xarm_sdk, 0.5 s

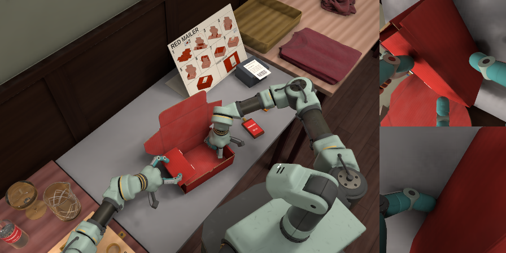R 499 -160 0, 0 1 -100, 0 100 1, 12, tips 0 -17 133, 8 5 130, -13 7 130. L 476 88 88, 17 -78 -61, 4 62 -78, 72, tips 0 44 146, 36 -26 146, -38 -22 146. Base. Camera -65 337 1185, 50 -32 -81, -54 -84 0
right.set_servo_cartesian([499.0, -160.4, -0.3, 179.6, 0.2, -179.8])
right.set_gripper_position(69)
right.move_thumb(0.0, -17.3, 132.7)
right.move_index(8.1, 5.1, 130.1)
right.move_middle(-12.9, 6.7, 130.2)
left.set_servo_cartesian([476.4, 87.7, 88.4, -127.7, 7.7, -173.9])
left.set_gripper_position(431)
left.move_thumb(0.0, 43.8, 146.3)
left.move_index(36.0, -25.8, 146.0)
left.move_middle(-38.3, -21.7, 146.3)
base.move(0.0, 0.0, 0.0)

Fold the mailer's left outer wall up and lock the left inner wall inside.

right.set_servo_cartesian([498.4, -161.4, -5.9, 179.6, 0.0, -179.8])
right.set_gripper_position(85)
right.move_thumb(0.0, -16.3, 132.4)
right.move_index(9.5, 5.7, 132.4)
right.move_middle(-14.6, 8.0, 132.6)
left.set_servo_cartesian([481.9, 38.3, 83.9, -158.2, 3.6, -176.6])
left.set_gripper_position(437)
left.move_thumb(0.0, 43.5, 146.1)
left.move_index(40.8, -21.1, 147.4)
left.move_middle(-38.2, -21.8, 146.3)
base.move(0.0, 0.1, 0.0)
